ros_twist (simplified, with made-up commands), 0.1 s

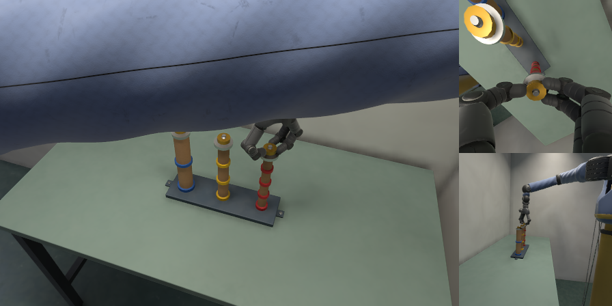R 43 -857 250, 0 0 -100, -18 -98 0, 23, tips 0 -25 158, 15 20 159, -15 20 160. Base. Camera -330 -358 859, 51 -49 -71, -68 -74 2

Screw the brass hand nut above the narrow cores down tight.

twist: {linear: {x: 0.010, y: -0.007, z: 0.008}, angular: {x: 0.00, y: 0.00, z: 0.00}}
gripper: {position: 0.008}
thumb: {thumb_x: 0.000, thumb_y: -0.020, thumb_z: 0.014}
index: {index_x: 0.000, index_y: 0.014, index_z: 0.013}
middle: {middle_x: 0.000, middle_y: 0.019, middle_z: 0.014}
cmd_vel: {linear: {x: 0.000, y: 0.000}, angular: {z: 0.00}}
